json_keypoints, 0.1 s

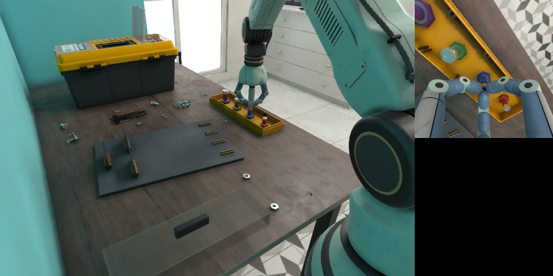R 297 -478 47, 0 -2 -100, -97 25 0, 6, tips 0 -13 131, 11 7 132, -6 3 128. Base. Camera 91 359 453, 34 -78 -53, -92 -40 -1
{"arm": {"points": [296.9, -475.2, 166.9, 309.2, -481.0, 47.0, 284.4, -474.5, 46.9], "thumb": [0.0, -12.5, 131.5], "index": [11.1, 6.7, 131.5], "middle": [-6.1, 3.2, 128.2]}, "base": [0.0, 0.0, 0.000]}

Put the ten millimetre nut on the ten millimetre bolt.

{"arm": {"points": [296.6, -474.1, 163.9, 303.3, -482.0, 43.9, 288.3, -468.8, 43.9], "thumb": [0.0, -8.7, 129.5], "index": [6.2, 2.8, 128.4], "middle": [-6.6, 3.6, 128.6]}, "base": [0.0, 0.1, 0.000]}
